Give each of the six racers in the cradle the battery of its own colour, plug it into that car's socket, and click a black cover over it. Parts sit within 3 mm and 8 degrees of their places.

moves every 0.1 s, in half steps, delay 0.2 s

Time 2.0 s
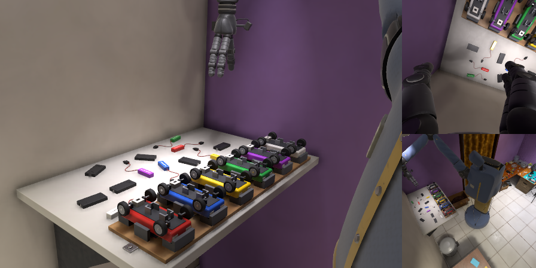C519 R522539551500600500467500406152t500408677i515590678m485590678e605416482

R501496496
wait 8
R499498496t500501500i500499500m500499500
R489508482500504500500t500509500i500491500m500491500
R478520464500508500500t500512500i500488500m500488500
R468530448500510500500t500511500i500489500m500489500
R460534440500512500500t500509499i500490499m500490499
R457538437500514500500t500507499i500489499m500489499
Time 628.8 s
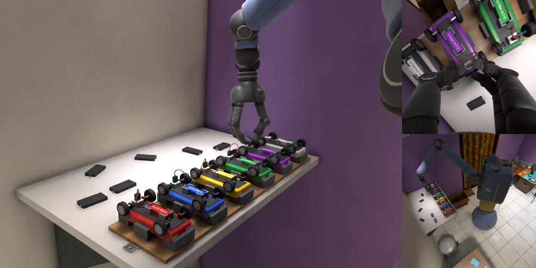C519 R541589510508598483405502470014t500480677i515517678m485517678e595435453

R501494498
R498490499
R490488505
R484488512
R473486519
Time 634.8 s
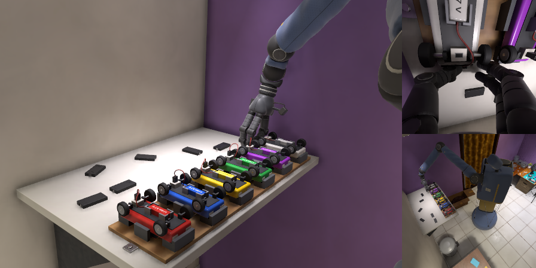C519 R547604534477597488441476423026t500475677i515525678m485524678e606449459

Rt500505500i500496500m500495500
Rt500505500i500496500m500495500
R499498498498500501500t500505500i500496500m500495500
Rt500505500i500496500m500495500
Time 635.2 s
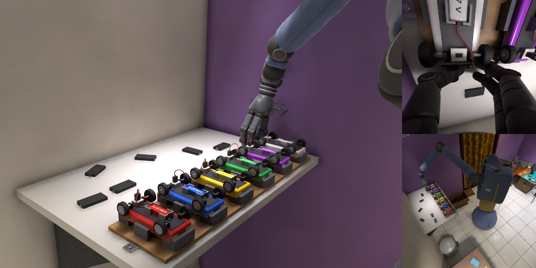C519 R547603534477596487441476423014t500482677i515520678m485517678e606449459

R501498498t500505500i500496500m500495500
R501496498t500505500i500495500m500495500
R501494498t500502500i500495500m500495500
R501492498t500499500i500501500m500495500
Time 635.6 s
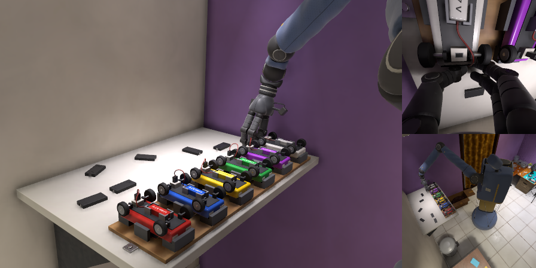C519 R547604534476596486441475423005t500487677i515517678m485512678e607449459

R499488498t500504498i500497499m500497499
R498484499t500512494i500491496m500493496
R498486499t500519491i500485494m500489494
Rt500517492i500484493m500489494
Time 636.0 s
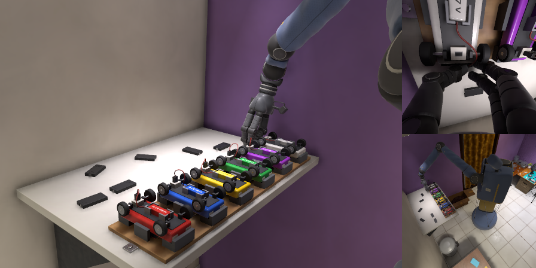C519 R546601534476596487441475423000t500491675i515517678m485506676e607448458

Rt500513494i500483493m500492496
Ri500482492
R501494498
R502478501499504498500
R504458501497510495500
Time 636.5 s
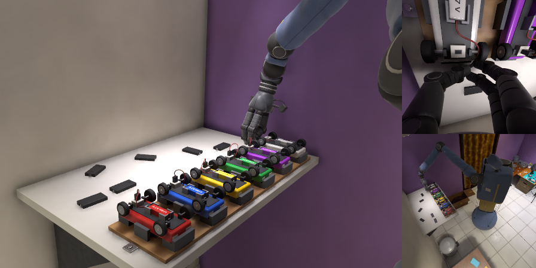C519 R546601535477596486441475423000t500492674i515517678m485504675e607448458

R510448503497520489500
R515446505495528482500
R522454503496534480500
R528462498498536480500
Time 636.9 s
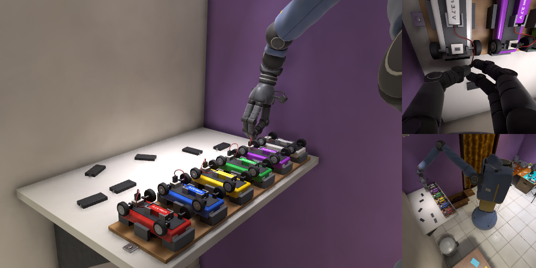C519 R549592535482598487430478432000t500492674i515517678m485504675e605442456

R540476491501538484500
R549488484502538486500e509492492
R553498476503536489500
R549504475503532490500
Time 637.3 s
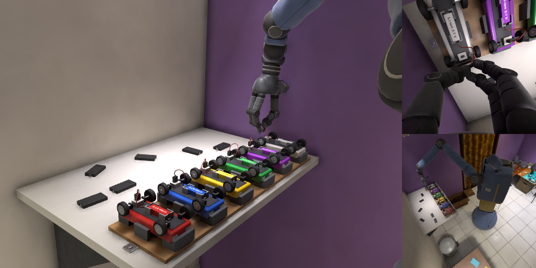C519 R557587534491599490412488455000t500492674i515517678m485504675e606437452

R535512481502520494500t500511495i500481492
R518518489
R506512495
hold
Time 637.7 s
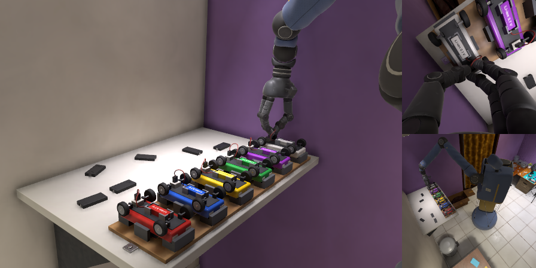C519 R565590531494600493405492469000t500492674i515517678m485503675e611437450

Rt500514493i500484494
R499496496
hold
hold
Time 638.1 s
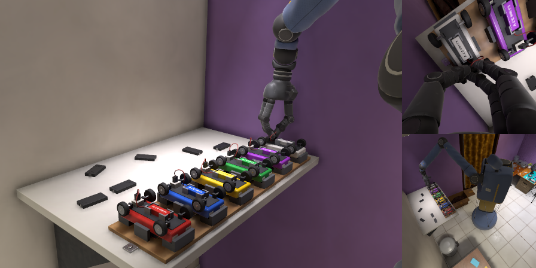C519 R565590531494600493405492468000t500493674i515517679m485504675e611437450

hold
R498500499502500501500
R496500501
R493498504
R492498506
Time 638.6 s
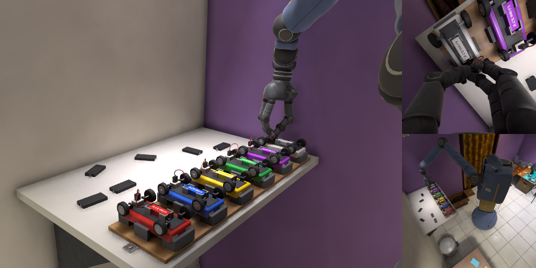C519 R565591531494600493405492468000t500493674i515517679m485504675e611437450

R490498505
R490496505
R490496505
R493492502
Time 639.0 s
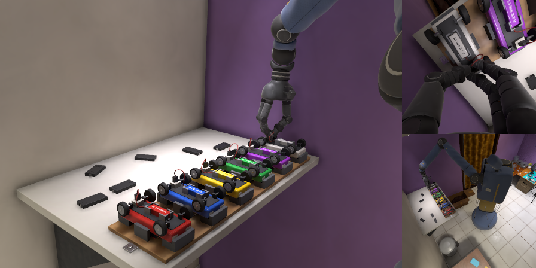C519 R563591532494600493405492468000t500493674i515517679m485504675e610438451

R496488501
R500484500497500503500
R502484501492500506500
hold
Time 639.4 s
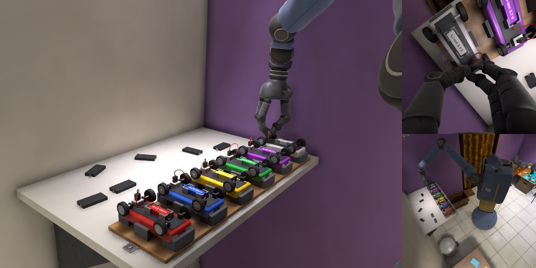C519 R562590533494600493405492468000t500493674i515517679m485504675e609438451

R500496500497500503500
hold
hold
Rt500517492i500481492m500491496
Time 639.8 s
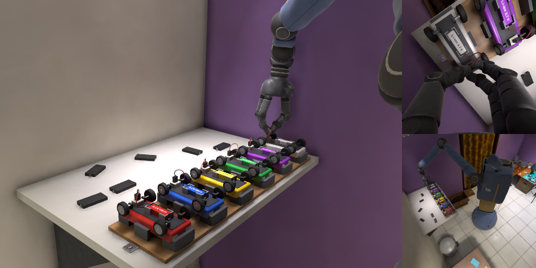C519 R562589533491599489406488469000t500493674i515517679m485504675e610439452

R499502498t500526484i500473487m500483491
R499508498500498500500t500527483i500471486m500482490
R499510498t500527483m500482490
R499508498
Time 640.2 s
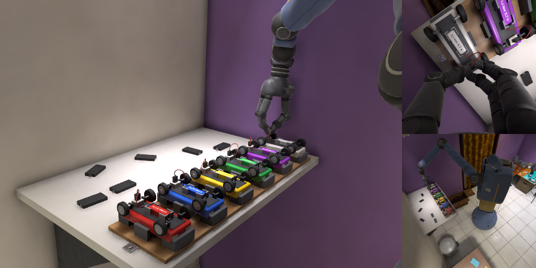C519 R562590533491599489406488468000t500494674i515517679m485503675e610439452

R499508496t500526484
Ri500470486
R499506498
hold
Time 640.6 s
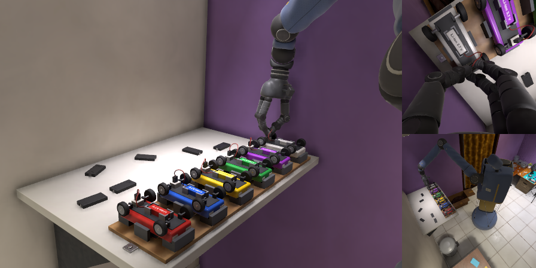C519 R562590533491599489406488468000t500495673i515517679m485502674e610440453

hold
hold
R499502496
R499500496
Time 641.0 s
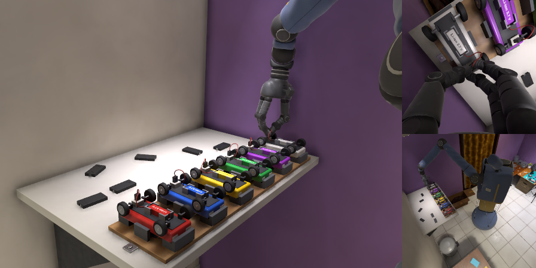C519 R562590533491599489406488468000t500495673i515517679m485502674e610440453

R499498498
R499496498501500498500
R496496501496504493500
R493496504491508489500
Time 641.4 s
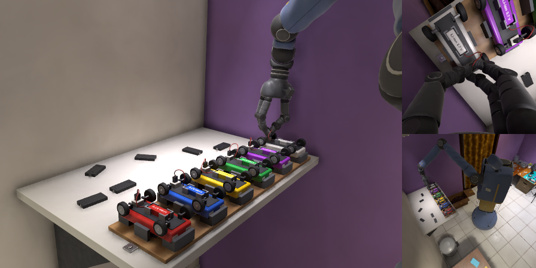C519 R562590533491599489406488468000t500495673i515517679m485502674e609440453

R490498505488510486500
R493498504490508486500
R495498503494506492500
R498498499497502497500
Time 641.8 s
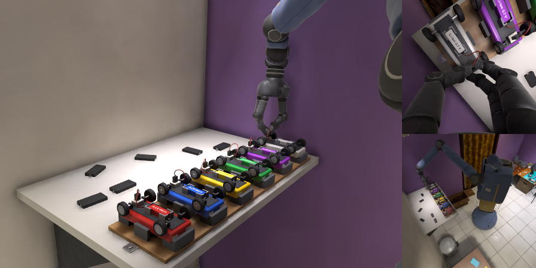C519 R560590534498598482404493474000t500495673i515517679m485502674e599441457

R501498498
hold
hold
hold
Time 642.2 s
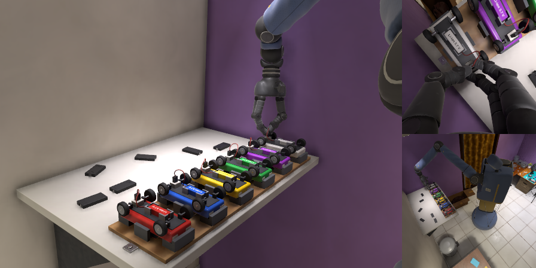C519 R560590535501598480403495475000t500495673i515517679m485502674e597442457

hold
R501500498
R501502498t500525485i500469485
R500504500
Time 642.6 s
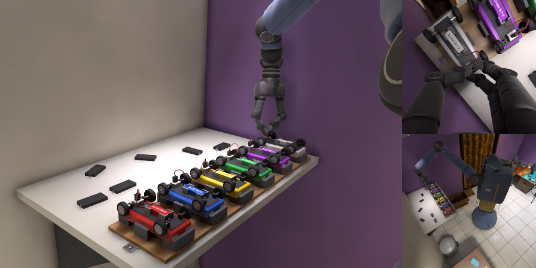C519 R560590535501598480403495475000t500495673i515517679m485502674e597442457

hold
hold
R501502498
hold
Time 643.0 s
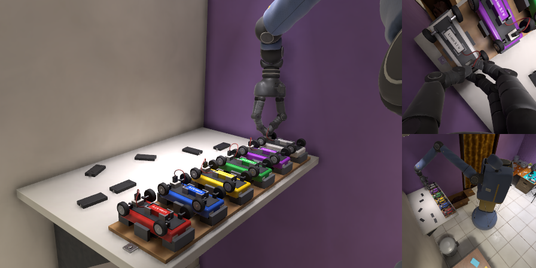C519 R560590535500598480403495475000t500495673i515517679m485502674e596443458

hold
hold
R502502499
hold
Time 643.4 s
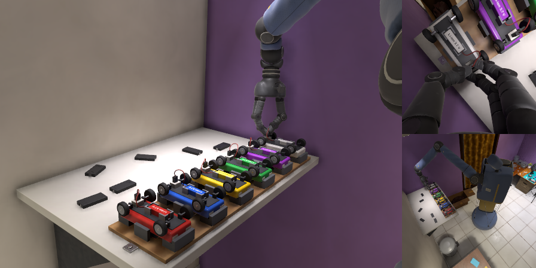C519 R560590535500598480403495475000t500495673i515517679m485502674e596443458

R502502501
hold
hold
hold
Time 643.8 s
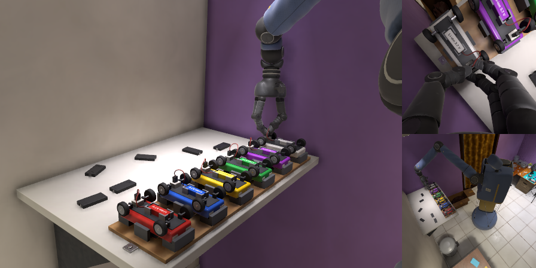C519 R561590535500598480403495475000t500495673i515517679m485502674e596443458

R501504498
hold
R501506496
R499508496
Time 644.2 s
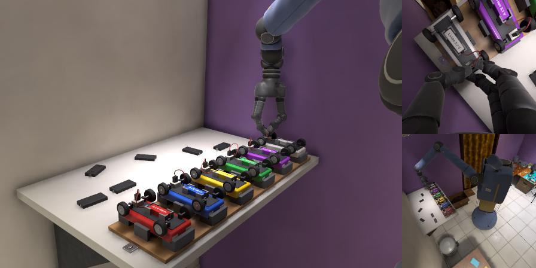C519 R561591535500598480403495475000t500495673i515517679m485502674e596443458

hold
hold
hold
R501508498
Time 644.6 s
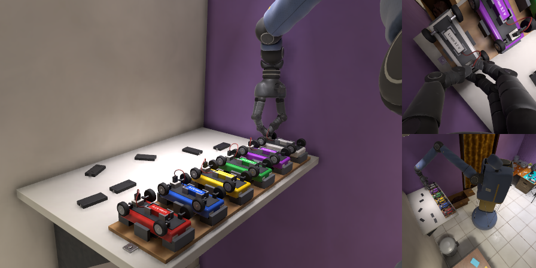C519 R561591535500598480403495475000t500495673i515517679m485502674e597443458

R501512498
R501514498
R501514496
R501516496t500526484i500471486
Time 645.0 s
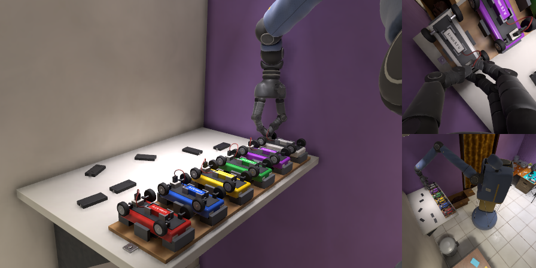C519 R561591535500598480403495475000t500495673i515517678m485502674e596444458

R501518498
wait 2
R501512498t500522488i500474489m500485493
R499508498t500519490i500476490m500488494
R499502496t500517491i500478491m500489495
R499498496t500516492i500479492m500490495
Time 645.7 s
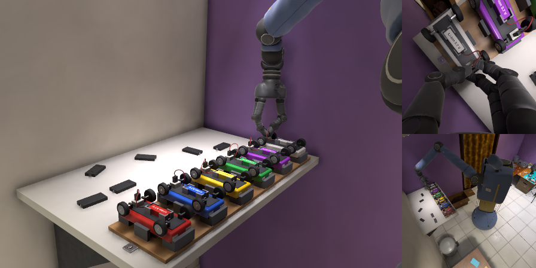C519 R561591535500598479403495475000t500495673i515518678m485503675e596444459

R499496496t500515492i500480492m500491495
Rt500515493m500492496
Rt500514493i500481493
Rt500513494i500482493m500493497
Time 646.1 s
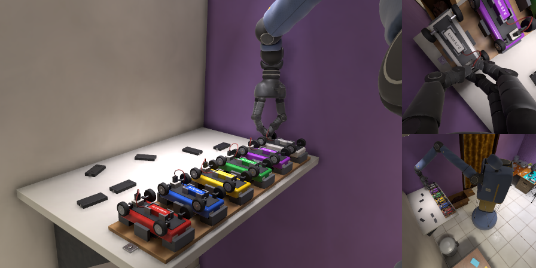C519 R561591535500598480403495475000t500494674i515518679m485503675e597443458

R501498498
hold
Rt500507497i500491497m500496498
Rt500500499i500499500m500499500
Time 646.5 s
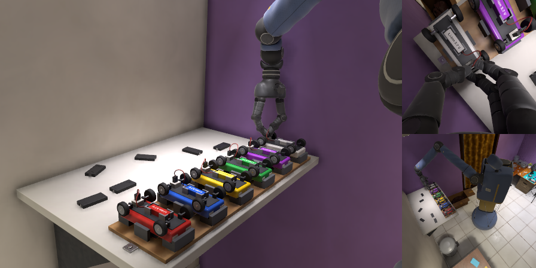C519 R560591535500598480403495475000t500494674i515518679m485503675e597443458

Rt500499500i500501500m500501500
R501498498t500497500i500503500m500503500
Rt500496500i500504500m500504500
Rt500493501i500504499m500508501
Rt500492502i500502499m500509502
Rt500491503i500498499m500509502
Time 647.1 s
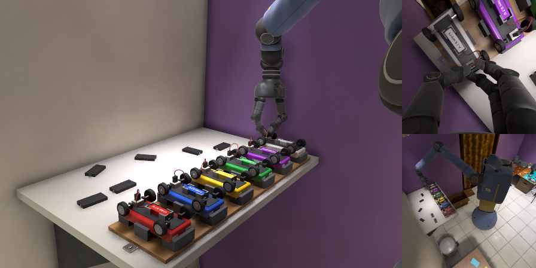C519 R561591535500598480403495475003t500490674i515522679m485507675e597443458

Rt500492503i500495500
R499496498t500496501i500495500m500504501
R499494498
R498490499
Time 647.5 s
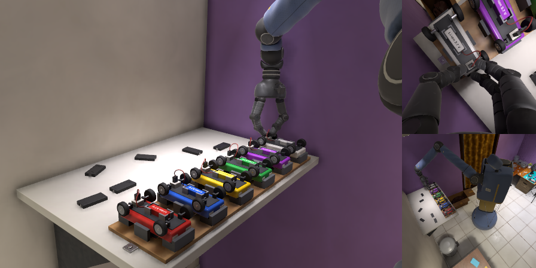C519 R560591535500598480403495475014t500481677i515519679m485516677e597443458

R494488505t500499500
R486488510
R476486518
R466482523t500501500
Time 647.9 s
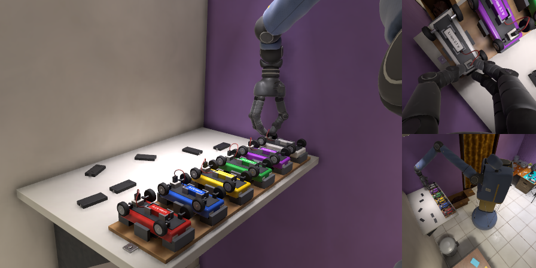C519 R559590536500598480403495475014t500480677i515518678m485517678e595443458

R460482513504490501500
R459484492509472505500
R458484473515456507500
R459484464517450507500
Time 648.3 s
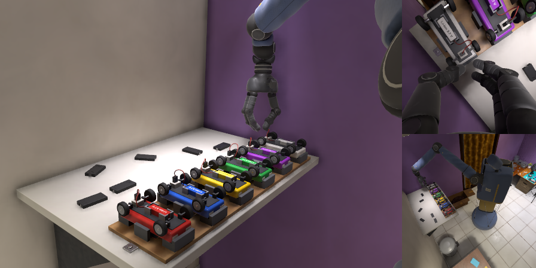C519 R551587539501598483406495466014t500481677i515518678m485517678e590442458

R458486466515448507500
R457488468515448505500
R463490472513456504500
R472490477510466503500
